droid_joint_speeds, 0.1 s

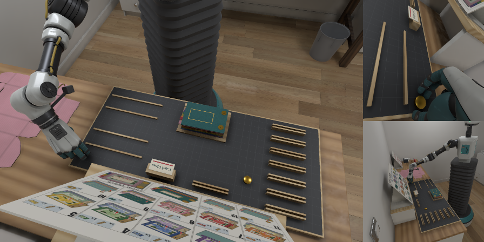R joints 12 55 55 83 -57 -55, 400 -618 31, 0 0 -100, 96 27 0, 30, tips 15 24 125, 24 71 126, 6 67 125, -10 40 66, -21 39 60. Torso joints 428. Base. Camera 862 -463 725, -48 24 -85, 48 88 -3

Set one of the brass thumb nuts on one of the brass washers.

[0.01, -0.01, -0.02, 0.00, 0.00, -0.02, 0.76, 0.000, 0.000, 0.000, 0.000, -0.010, -0.003, 0.001, -0.013, 0.000, 0.000, 0.000, 0.000, 0.000, 0.000, 0.000, 0.000, 0.000, 0.000, 0.00]
